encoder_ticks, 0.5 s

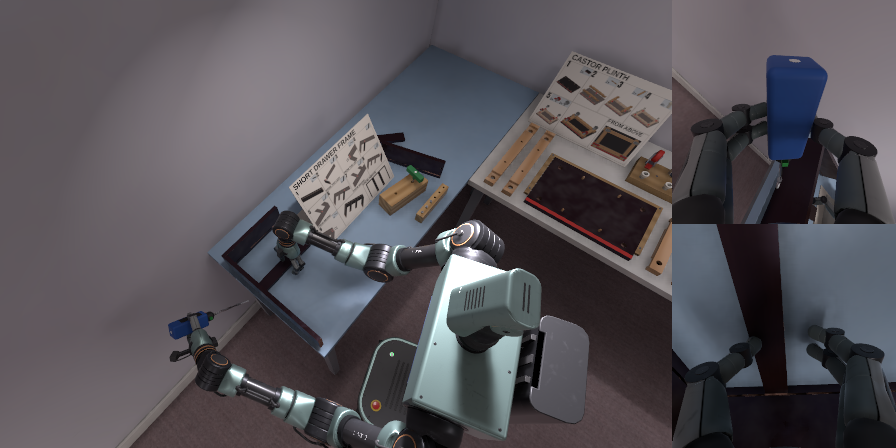R joints 37 -4 70 6 -103 -158, 605 -163 32, 5 16 -99, -95 31 0, 51, tips 0 -34 146, 12 34 147, -12 33 147. L joints 35 2 75 28 -58 122, 759 163 149, 76 -38 -53, 21 -63 75, 35, tips 0 29 146, 12 -23 144, -12 -23 144. Torso joints 736. Base. Camera 205 235 1253, 22 -44 -87, -93 -37 -4
2466,1999,2846,2117,871,253,51,0,-34,146,12,34,147,-12,33,147,2446,2067,2904,2371,1386,3436,35,0,29,146,12,-23,144,-12,-23,144,736,0,0,2048

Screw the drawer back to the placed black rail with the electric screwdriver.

2486,2009,2746,2142,886,254,55,0,-39,149,12,34,147,-12,34,147,2441,2142,2759,2577,1441,3588,20,0,-12,127,12,9,128,-12,10,128,734,0,0,2048
